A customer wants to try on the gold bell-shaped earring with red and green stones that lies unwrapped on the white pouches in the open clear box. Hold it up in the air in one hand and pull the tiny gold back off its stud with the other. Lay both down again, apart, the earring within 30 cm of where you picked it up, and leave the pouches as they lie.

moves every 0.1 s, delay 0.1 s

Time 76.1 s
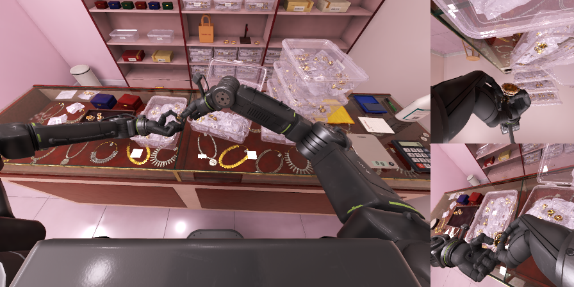C554 R474589346418546465492551586000t515532590i516545591m505537556r492534550l482533545e577575307 L474588346578453542438431538008t514476590i515448592m506462553r491464547l481465544e391550282 E500554

Ll501500499
Rr500501499
hold
hold
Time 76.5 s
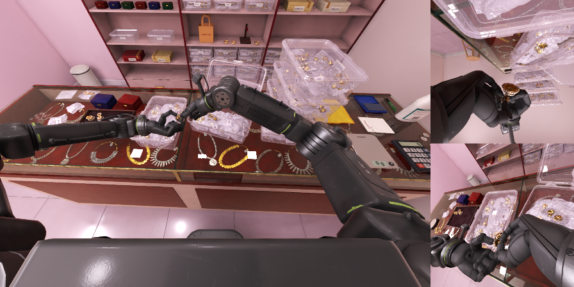C554 R474589346418546465492551586000t515532590i516544591m505538555r492535549l482534544e577575307 L474587346578453542438431538008t515476591i515448592m506462553r492463547l482465543e391550282 E500554

R502498499
R503498500r500500501
R505497501
R507496502l500500501 Lt501492496i502509495
R507496502t501504498m500500501 Li501508496r500500499
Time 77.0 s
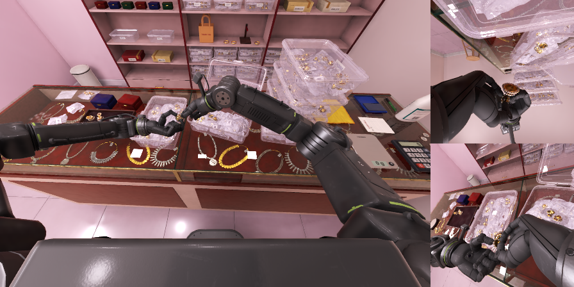C554 R474588347418546465492551586000t514532590i516544591m505538555r492535549l482534544e577575307 L474587346578453542438431538008t515476591i515448592m506462553r492463547l482465543e391550282 E500554

R507496502
R506497502
R505497502i500498499
R504498501t501503499
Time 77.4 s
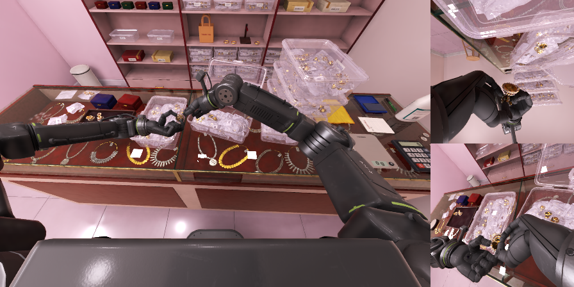C554 R476587348418546465492551586000t515533590i516543591m505538556r492535549l482534545e579574306 L474588346578453542438431538008t515476591i515448592m506462553r492463547l482465543e391550282 E500554

Ri500499500
hold
hold
Lt500493497
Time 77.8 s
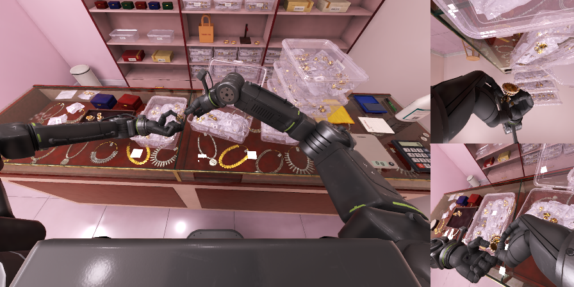C554 R477587348418546465492551586000t515533590i516543591m505538556r492535549l482534545e579574306 L474588346578453542438431538008t515476591i515448592m506462553r492464547l482465543e391550282 E500554

Ri500497499 Lt500494497i502507497
Li501506497
Lt500495497
Rt500504498i501497498 Lt500495498
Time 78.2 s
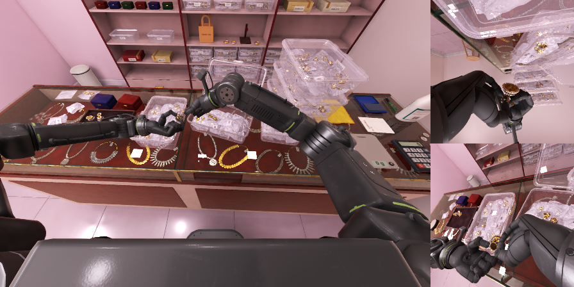C554 R477587348418546465492551586000t515534590i516543591m505538556r492535549l482534545e579574306 L474588346578453542438431538008t515476591i515448592m506462553r492464547l482465543e391550282 E500554

Ri501496498m500500499r500500499l500500499 Lt500496498
Rt500505498i501496497m500500498r500501498 Li501505498
Rt501506498i501495497l500501498
Rt501507497i501494496m500500498
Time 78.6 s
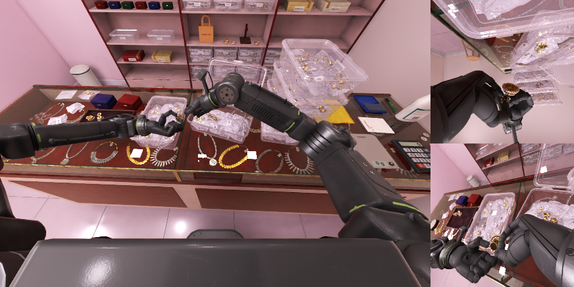C554 R477587348418546465492551586000t515534590i517543591m505538555r492535549l482534544e579574306 L474588346578453542438431538008t515476591i515448592m506462553r492464547l482465543e391550282 E500554

Ri501493496
Rt500504498i499495497m500501498r499501498l500501499
R502498499t500502499i499498499m500501500r499500500l501500500 Lr500500501
R504497501t501501499m500500502r500499501l501499501 Ll500500501
